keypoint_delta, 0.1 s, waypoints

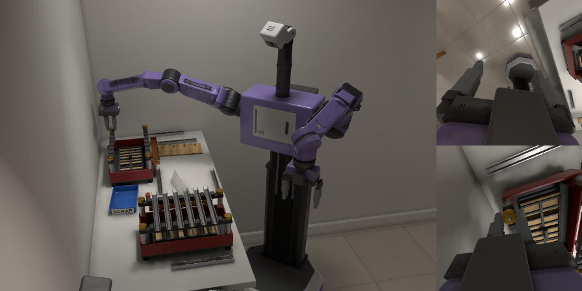R -542 939 2011, 1 100 -1, 100 0 6, 25. L 256 814 1189, 0 100 0, -86 0 50, 94. Base. Camera 1975, 0 46 89, 100 1 0

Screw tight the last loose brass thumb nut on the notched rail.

R499500500526499508475499498 L500500501 B500500500
